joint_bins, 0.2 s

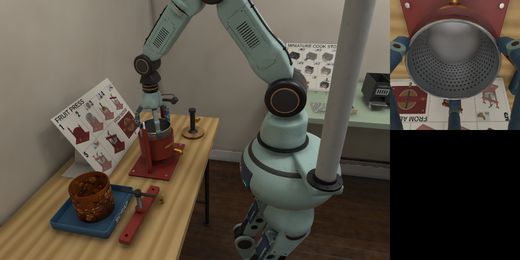R joints 22 28 110 2 38 -69, 434 -176 972, 0 0 -100, 70 72 0, 119, tips 0 -70 148, 58 31 147, -59 32 147. Torso joints 322. Base. Camera 291 763 1506, -2 -86 -51, -100 3 -2

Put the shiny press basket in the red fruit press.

128 129 128 128 128 128 218 128 114 127 147 140 128 110 138 127 128 128 128 128
